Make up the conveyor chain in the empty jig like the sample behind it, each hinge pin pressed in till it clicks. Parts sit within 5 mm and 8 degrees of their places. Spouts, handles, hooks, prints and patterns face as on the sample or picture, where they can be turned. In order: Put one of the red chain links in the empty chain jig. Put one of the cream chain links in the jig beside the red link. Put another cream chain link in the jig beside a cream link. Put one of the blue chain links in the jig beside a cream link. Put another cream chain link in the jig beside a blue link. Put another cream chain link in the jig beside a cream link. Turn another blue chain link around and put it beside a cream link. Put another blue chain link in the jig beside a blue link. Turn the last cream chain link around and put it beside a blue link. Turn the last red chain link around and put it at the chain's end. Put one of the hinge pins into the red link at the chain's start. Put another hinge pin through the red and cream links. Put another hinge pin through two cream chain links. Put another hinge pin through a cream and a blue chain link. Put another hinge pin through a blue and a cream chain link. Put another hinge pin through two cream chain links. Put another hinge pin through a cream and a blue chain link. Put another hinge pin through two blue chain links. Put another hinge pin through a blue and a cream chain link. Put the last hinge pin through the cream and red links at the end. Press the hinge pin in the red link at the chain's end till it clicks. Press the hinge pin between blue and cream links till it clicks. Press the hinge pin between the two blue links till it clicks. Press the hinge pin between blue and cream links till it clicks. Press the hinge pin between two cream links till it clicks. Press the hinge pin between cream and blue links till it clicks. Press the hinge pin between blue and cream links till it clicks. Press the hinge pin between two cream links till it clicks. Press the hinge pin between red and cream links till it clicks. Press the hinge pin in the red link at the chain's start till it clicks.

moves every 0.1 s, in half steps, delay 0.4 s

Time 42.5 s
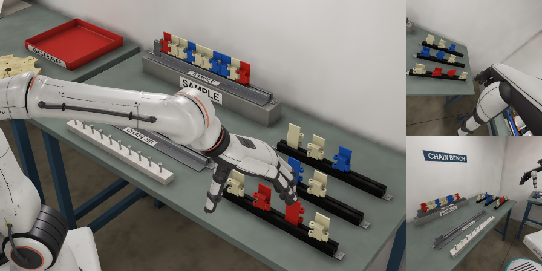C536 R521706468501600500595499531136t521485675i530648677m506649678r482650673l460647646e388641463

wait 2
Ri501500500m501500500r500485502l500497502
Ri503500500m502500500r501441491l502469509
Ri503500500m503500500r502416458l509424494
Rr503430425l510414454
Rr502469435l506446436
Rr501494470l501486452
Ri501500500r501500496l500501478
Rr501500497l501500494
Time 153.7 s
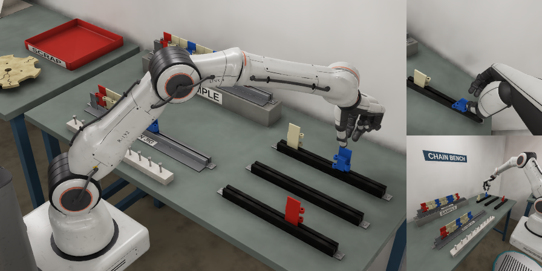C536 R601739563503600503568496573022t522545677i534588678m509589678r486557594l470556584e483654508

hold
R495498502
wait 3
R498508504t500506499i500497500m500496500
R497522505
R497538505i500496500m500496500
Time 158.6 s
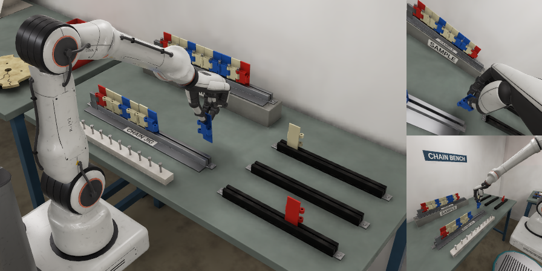C536 R497740597505600505568493573000t521555677i533577678m509576678r486561579l469559572e422628494

R451510515
R475510509
R491506504
R500504500
R501500498
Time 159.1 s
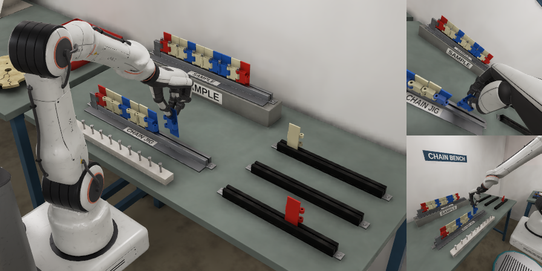C536 R472741606506600506568492573000t521555677i533577678m509576678r486561579l469559572e420628490

hold
hold
hold
Rt499511496i499495498m499495498
R504500497
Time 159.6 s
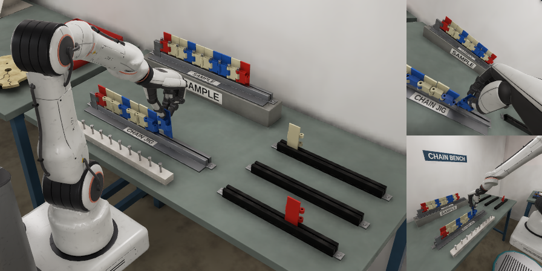C536 R468743607505600506568493573000t521555677i533577678m509576678r486561579l469559572e421628491

hold
hold
R501498498
hold
hold
R500500500501496498500
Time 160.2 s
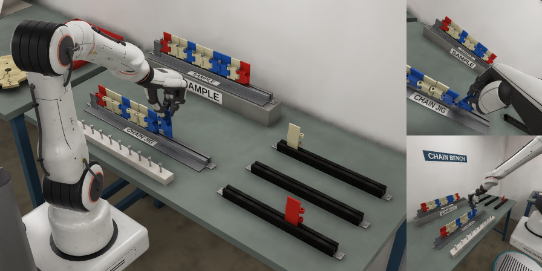C536 R468743607505600506568493573000t521556676i533576678m509576678r486561579l469559572e421628491

R497502501499494497500
R497506501498494499500
R499508502500494500500
R500510500
R499510497
R499510497
R501510498
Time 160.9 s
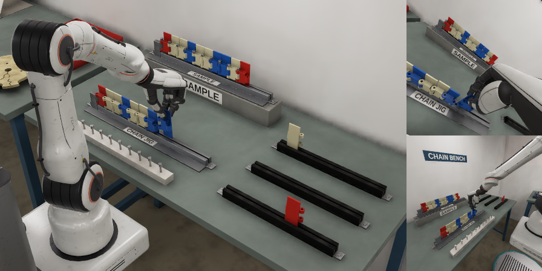C536 R468744607506600505565492575000t521555676i533576678m509576678r486561579l469559572e421628492

R501510498
R501510498
R501510498
R501510498
R499508497
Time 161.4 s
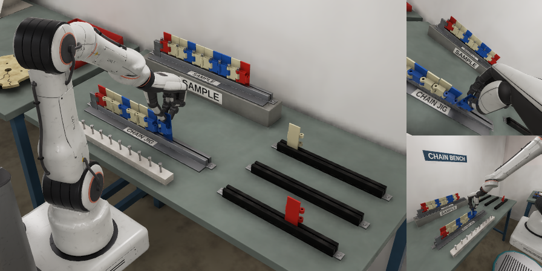C536 R468747608506600506564492576000t521555676i533576678m509576678r486561579l469559572e422628494

R499506497
R501504498
R501504498
R501504498
R501498498
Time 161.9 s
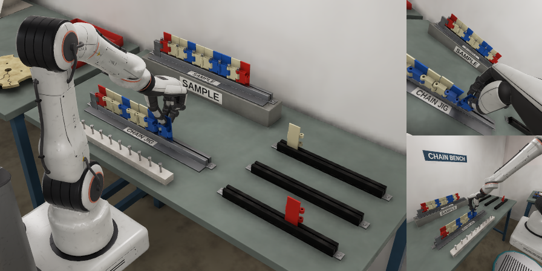C536 R468750607505600506565492576000t521556676i533576678m509576678r486561579l469559572e422628495

hold
hold
hold
hold
hold
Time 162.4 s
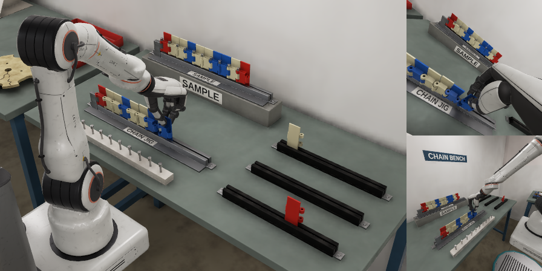C536 R468750607506600506564492576000t521556676i533576678m509576678r486561579l469559572e422628496

R497498501
R494496503
R490496506
R489498508
R488498509
R489498508
R492498507
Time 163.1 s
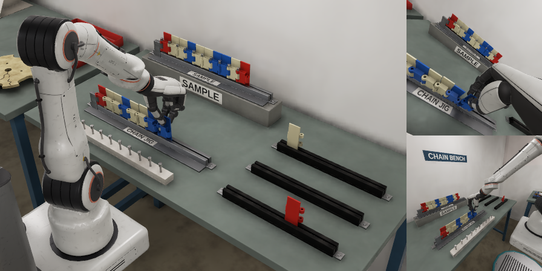C536 R467750608506600506564492576000t521556676i533576678m509576678r486561579l469559572e422628496

R494500503
hold
R498498499
hold
hold
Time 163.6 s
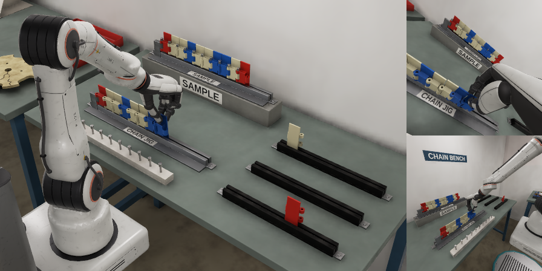C536 R464750611506600506564492576000t521556676i533576678m509576678r486561579l469559572e423628498

Rt500508497i499496498m500495498
R500500496t500503499i500499499m500498499
Rt500499500i500501500m500501500
R499498497t500499500i500501500m500502500
R499492497t500498500i500502500m500502500
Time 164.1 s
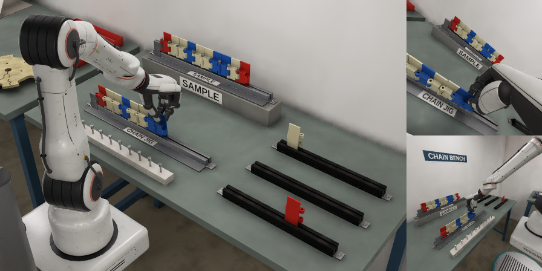C536 R464750611506600506564492576000t521556676i533576678m509576678r486561579l469559572e423628498

R501484498t500498500i500503500m500502500
R505470498t500495500i500506500m500507500r500499502l500499502
R514460499t500492500i500509501m500510500l500500504
R532458499t501494500m500508500r500497508l500499505
R555462500t501496500r500498505l501497508
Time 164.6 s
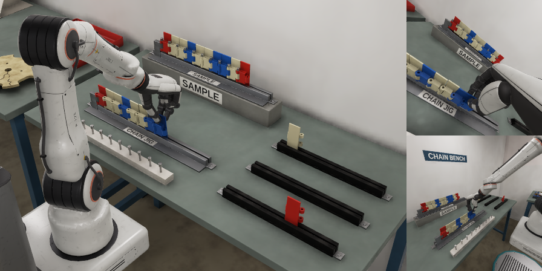C536 R464749611506600506564492576004t520553676i533578677m509579678r486561579l469559572e423628497

R579474501499502502500r500496506
R597486502r500497505l501499503
R607492499r500498504l501500503
R609494495498502499500r500500503
R612496490r500501502
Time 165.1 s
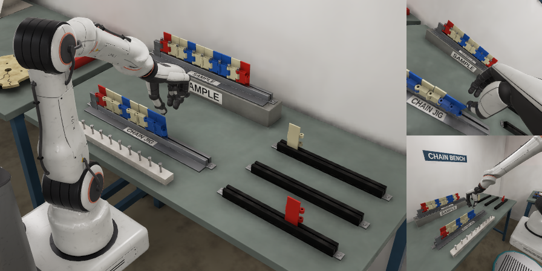C536 R472740611505600506564492576021t521545676i533588678m509588678r486558586l469557580e422628493

R613498488501502498500r500501502l500499501
R613496484501502498500
R611496480r500501502
R608496476501502498500
R610498473
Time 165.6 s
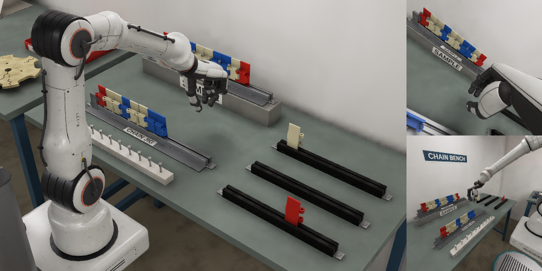C536 R501738610504600504566495575022t521545676i533588678m509588678r486556592l470556584e428628503

R608498467
R605498466498502499500
R604496463
R603496460501502498500
R596498461501502498500
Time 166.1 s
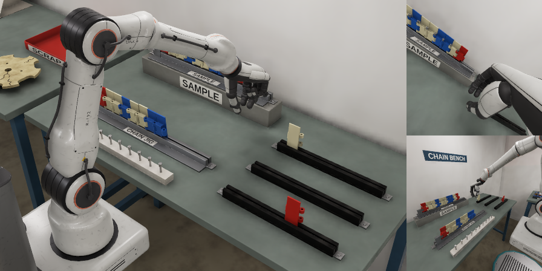C536 R531738605503600504566495575022t521545676i533588678m509588678r486557594l469555585e440631510

R583500463
R564502471
R544504478501502498500
R522504489
R506504497
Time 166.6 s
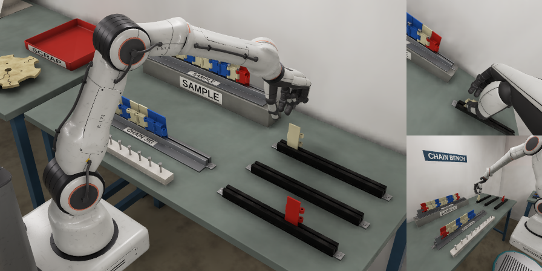C536 R559737595502600504567496574022t521545676i533588678m509588678r486557594l469555585e455637514

hold
R498498499
hold
hold
hold
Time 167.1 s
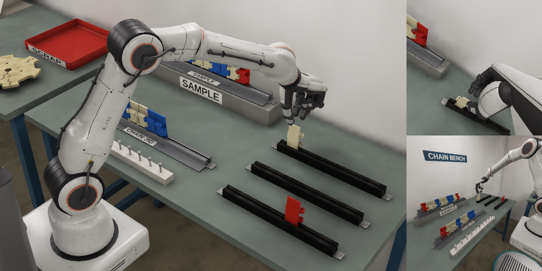C536 R567739592503600504568495573022t521545676i533588678m509588678r486557594l469555585e462640515

hold
R496498498
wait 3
R497510501t500504501i500494500m500494500
R498524504
R498538504t500505500i500494500m500494500
R497544501t500506500i500494500m500494500
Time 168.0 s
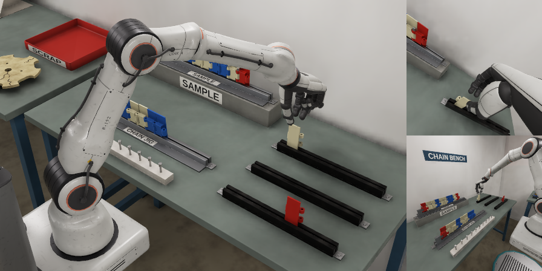C536 R567739592503600504568495573022t521545676i533588678m509588678r486557594l469555585e462640515

R496540498t500506500i500494500m500494500
R498528499t500505500i500493500m500494500
R498512499t500506499i500495499m500494499
Rt500504499i500498499m500498499
Rt501509497i499497498m500497498r499500497l501501498
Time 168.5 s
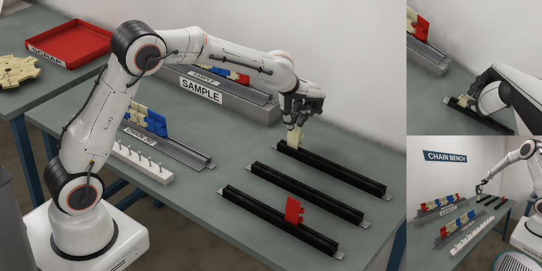C536 R567748592503600504568495573007t521551677i534579679m509580679r486557594l469555585e465643517

Rt501513496i498495498m500495497r500500496l501501496
R499498497t501513496i498494498m499494497r500500496
Rt501513496i499493498m499493497r500500496l501501496
Rr500500496l501501496
Rr500500496
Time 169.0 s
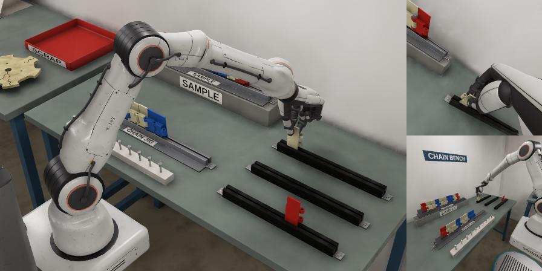C536 R567750592503600504568495573000t521554677i534576678m509577678r486557594l470555584e465643517

R498496499r500501496l500501497
R498492499r500501496l500501497
R498484499
R498470499r499501496l500501497
R498458499500502500500
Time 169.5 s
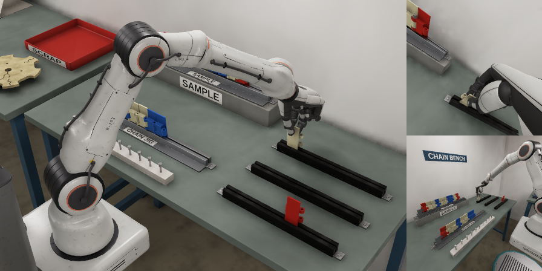C536 R567750592503600504568495573000t521555677i534575678m509576678r486557587l470557578e465643517

R491454500498510499500
R481458501498518499500t502513496r500502499l500501499
R471472503500524500500
R468486501499528502500
R467492503497530501500r499502499
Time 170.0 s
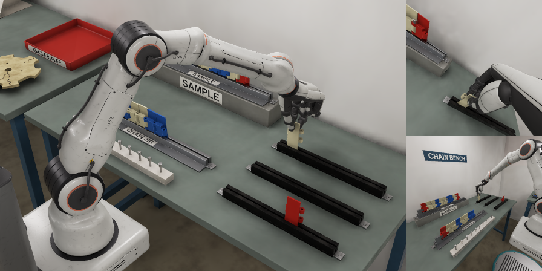C536 R567745592503600504568495573000t521555677i534575678m509576678r486558581l469559573e463642516

R467494503498530499500
R465498502498532499500
R467500503498532499500
R467500503498532499500
R460500503497536501500
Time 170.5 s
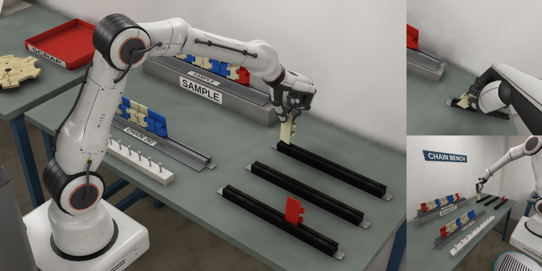C536 R560739593503600503583496556000t522555677i534575678m509576678r486560580l469560572e454637515

R453500502497544501500
R446500503497552501500
R441498504498556499500
R438498505498560499500
R436502504497564501500
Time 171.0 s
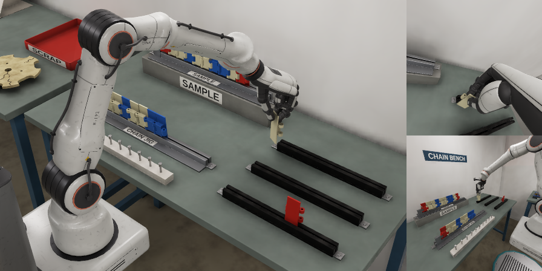C536 R551739594504600502596496527000t522555677i534575678m509576678r485561579l469560572e447635516

R435504503498562504500
R435504503498562504500
R435502503498562504500
R434502505498564504500
R435504503498564504500
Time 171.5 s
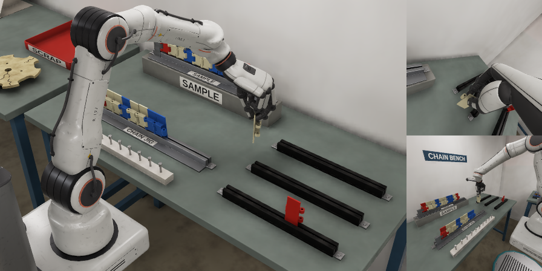C536 R536739595505600500596495474000t522555677i534575678m509576678r485561579l469560572e443635522

R435504503498562504500
R435504503498562504500
R435504503500562504500
R435504503500562504500
R435504503500564504500i498493497
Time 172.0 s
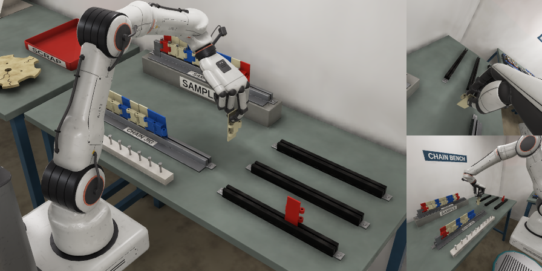C536 R519739596504600499566496425000t522555677i534575678m509576678r485561579l469560572e444641534

R435504503500564504500
R435504503502562505500
R435502503503562504500
R436502502503562504500
R436502502502562505500
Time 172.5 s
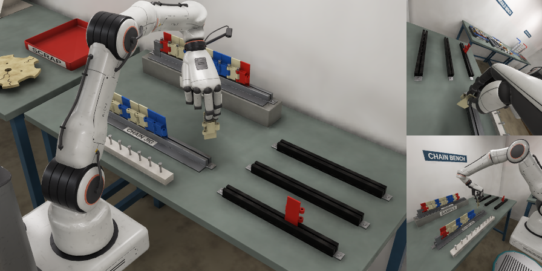C536 R501740598503600497513497401000t522555677i534575678m509576678r485561579l469560572e446648543

R440504502502558505500
R449504502503548504500
R463506501503536504500
R476506498503522504500
R488506498503510504500
